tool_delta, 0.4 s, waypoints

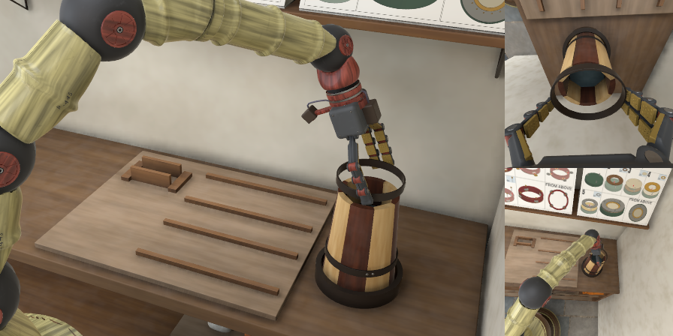R 241 599 937, 38 91 -15, 38 0 93, 129. Base. Camera 839, 0 52 86, 100 -1 0

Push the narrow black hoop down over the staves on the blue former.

R508497521500500500489 B500500500
